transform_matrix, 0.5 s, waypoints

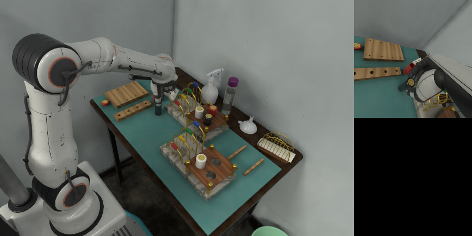R 577 215 105, 1 2 -100, 68 73 2, 26, tips 21 43 176, 34 93 178, 8 89 177, -14 61 80, -31 59 73. Base. Camera 44 -465 808, 51 52 -69, 75 -66 5
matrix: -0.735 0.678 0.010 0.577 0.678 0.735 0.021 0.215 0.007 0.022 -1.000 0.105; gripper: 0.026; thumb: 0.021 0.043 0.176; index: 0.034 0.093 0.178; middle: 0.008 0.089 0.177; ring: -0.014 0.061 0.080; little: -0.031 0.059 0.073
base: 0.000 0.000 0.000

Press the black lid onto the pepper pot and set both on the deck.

matrix: -0.735 0.678 0.017 0.578 0.678 0.735 0.019 0.215 0.001 0.026 -1.000 0.118; gripper: 0.011; thumb: 0.024 0.075 0.165; index: 0.031 0.077 0.173; middle: 0.008 0.075 0.172; ring: -0.014 0.062 0.079; little: -0.030 0.059 0.073
base: 0.000 0.001 0.000
